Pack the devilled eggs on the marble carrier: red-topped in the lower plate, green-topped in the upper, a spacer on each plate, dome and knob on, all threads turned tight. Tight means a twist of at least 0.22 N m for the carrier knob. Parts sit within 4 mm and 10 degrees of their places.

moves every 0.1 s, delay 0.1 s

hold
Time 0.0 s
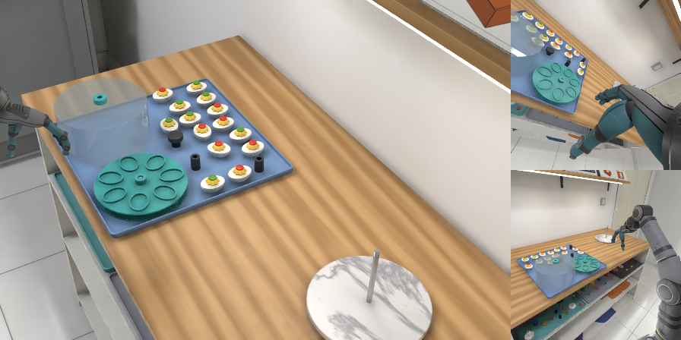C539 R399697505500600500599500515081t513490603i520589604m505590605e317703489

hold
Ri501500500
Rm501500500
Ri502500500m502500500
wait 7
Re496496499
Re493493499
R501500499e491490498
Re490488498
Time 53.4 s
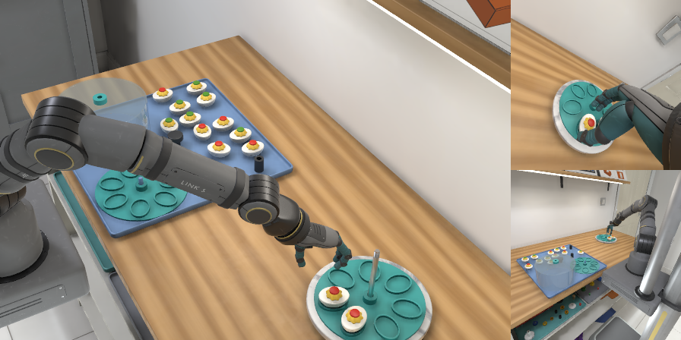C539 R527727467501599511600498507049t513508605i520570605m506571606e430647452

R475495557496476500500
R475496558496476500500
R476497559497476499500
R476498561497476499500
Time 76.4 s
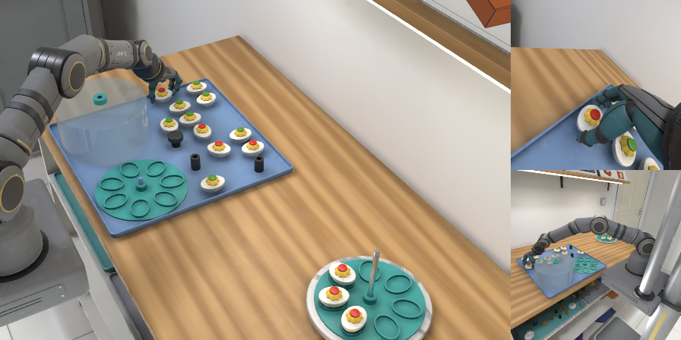C539 R440748628485598514570501572048t513508605i520569606m506568606e407672532

Rt500499500i500500499
R500499500t500502499i500499499m500497499
R500494500t500502500
R500487499500501500500
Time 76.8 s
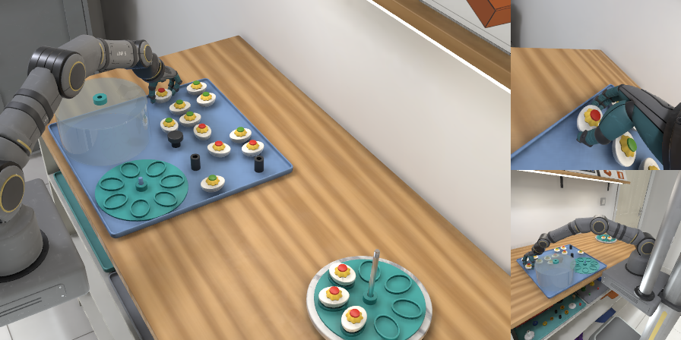C539 R440748628485598514570501572047t513508604i520568605m506567605e407672532

R502477496500503500500t500503500i500498501m500498500e501485494
R506469490500505500500e499476490
R514465478500511500500i500498500
R521463466500516500500m500498500
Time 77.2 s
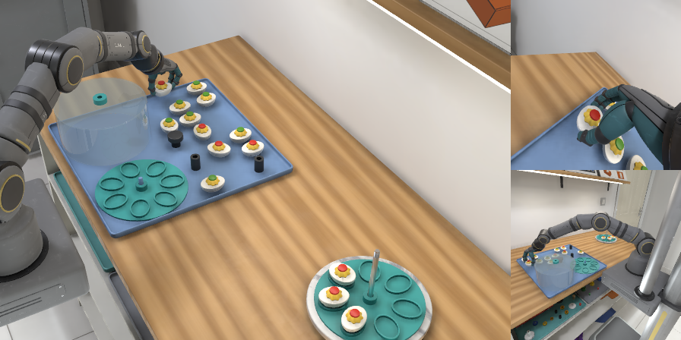C539 R441740626485598514572501569045t513509605i520568606m506566605e407668530

R528466456500519500500t500503500i500498500
R532469450500520500500
R534473446500520500500
R535476445500520501500m500498500
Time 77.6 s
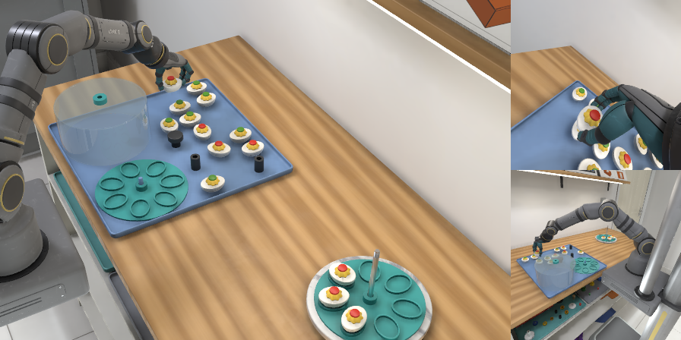C539 R450729612489598518585500552044t512509605i520567606m506565605e403654524

R535478444499520501500
R535480444499519500500t500502500
R535481444499519500500
R535482444499519500500
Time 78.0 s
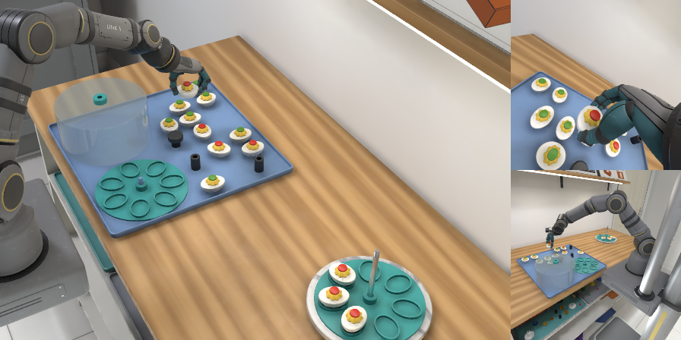C539 R462722594493598520595500532044t512509605i520567606m506565606e401644516

R536483444499519500500
R536484444500518500500
R536485444500518500500t500502500
R536486443500518500500
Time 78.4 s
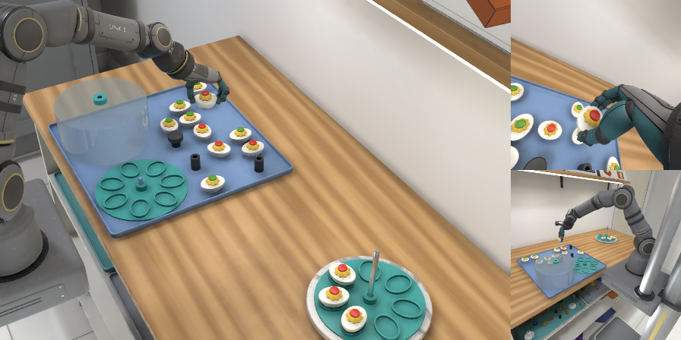C539 R474716575497598521599500510044t512509605i520567606m506565606e400638509

R536487443499518500500
R536487444499518500500
R536487444499518500500
R535488444500518500500
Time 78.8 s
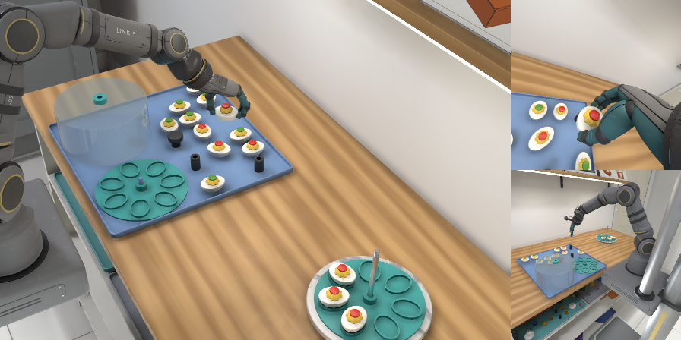C539 R486711556502598521599501489044t512509605i520566606m506565606e401635503

R536488443500518500500
R536489443500518500500
R536489444500518500500
R536490444499518500500
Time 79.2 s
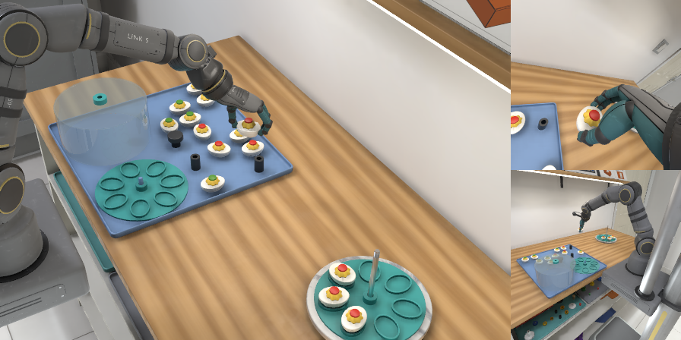C539 R498708537506598520595501469044t512509605i520566606m506565606e404634500

R536491444500518500500t500502500
R536492444499518500500
R536492444500519500500
R536493444500519500500
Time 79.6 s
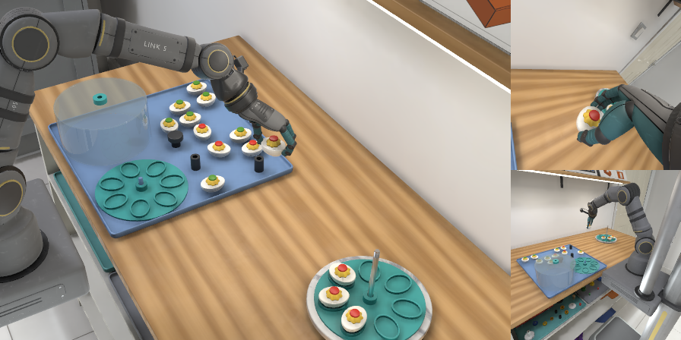C539 R510705518510598518586501449044t512509605i520566606m506565606e409636499

R537494443500519500500
R537495443500519499500
R537496443499520499500
R536498444499521499500
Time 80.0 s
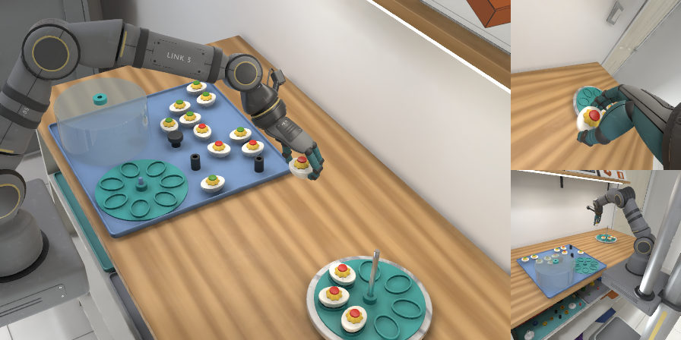C539 R523703499514598516572501431044t512509605i520566606m506565606e418640498

R534502447500521500500
R531505452500521500500
R524510461500518500500
R518513472500514499500
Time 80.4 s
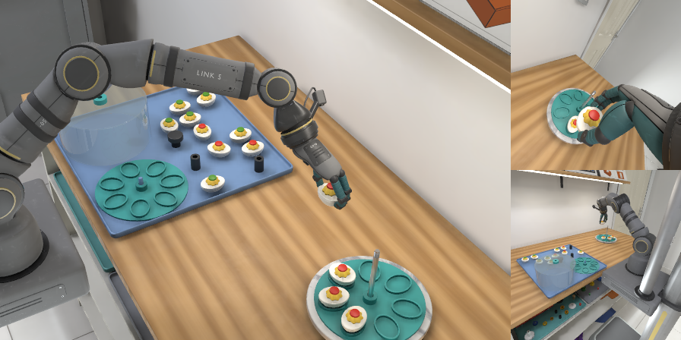C539 R535703481517598512553501415044t512509605i520566606m506565606e431649496

R510510484500509499500
hold
hold
hold
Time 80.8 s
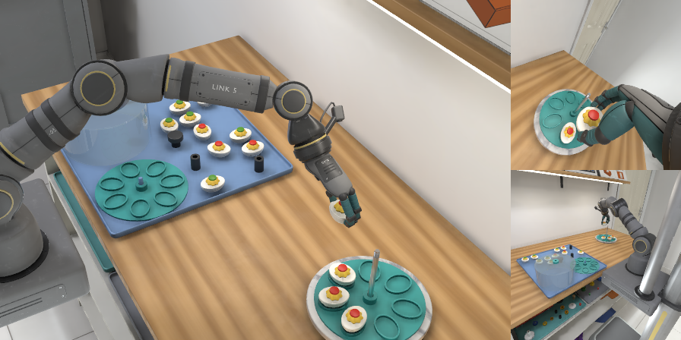C539 R538706476518598510544501410044t512509605i520566606m506565606e437655494

R500500500
hold
hold
hold
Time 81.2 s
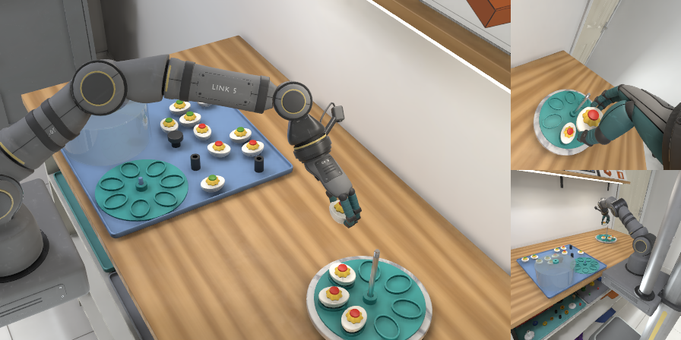C539 R538707476518598510544501410044t512509605i520566606m506565606e437656495

R500500500
hold
hold
B500496500
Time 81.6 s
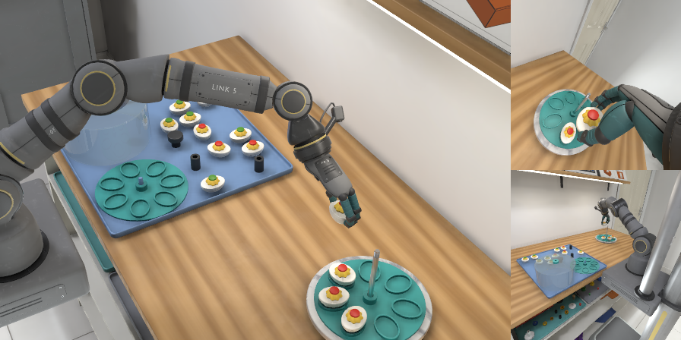C539 R538707476518598510544501410044t512509605i520566606m506565606e437656495

B500485501
B501470502
B501457503
B501448503
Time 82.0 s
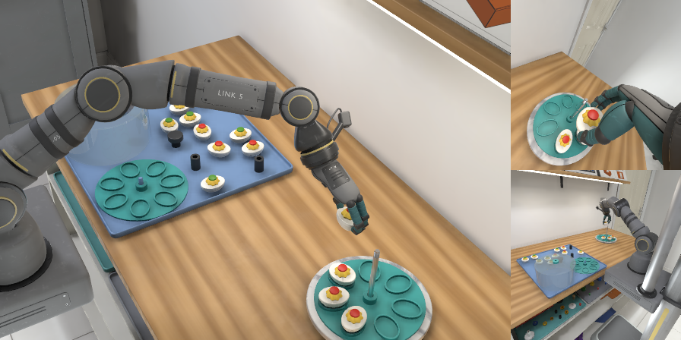C539 R542706469519598510544500410044t512509605i520566606m506565606e440656489

R500500500 B501445504
B501447504
B501453503
B501464502
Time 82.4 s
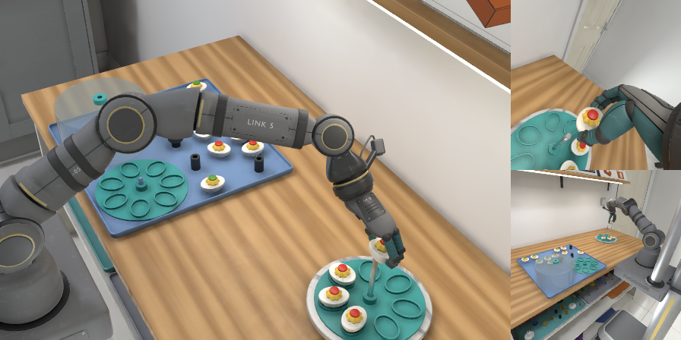C539 R554707451518598510545501411044t512509605i520566606m506565606e451656470

B500479501
hold
hold
hold
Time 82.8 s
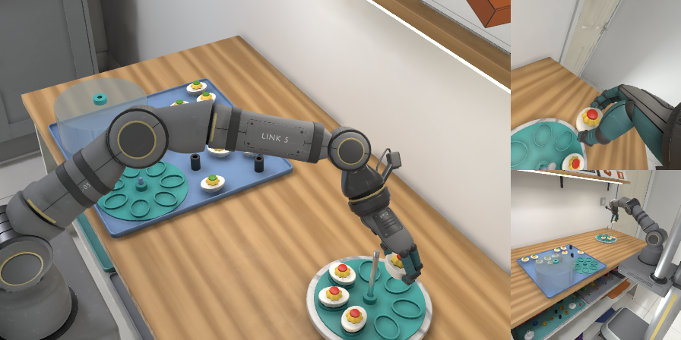C539 R558707445518598510546501411044t512509605i520566606m506565606e457655462

hold
hold
hold
hold
